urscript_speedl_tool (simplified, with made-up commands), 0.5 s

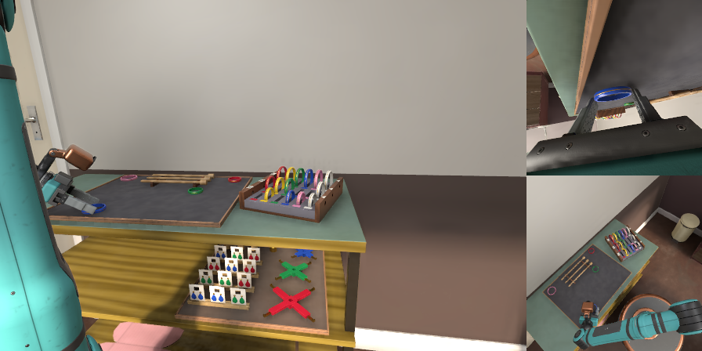R -495 287 770, 72 62 31, -40 0 92, 61. Camera 314, -1 27 96, 100 3 0

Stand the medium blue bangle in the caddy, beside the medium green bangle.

speedl(in_tool([-0.159, -0.051, 0.095, 0.19, 0.37, 0.18]), a=5)
rq_move(119)
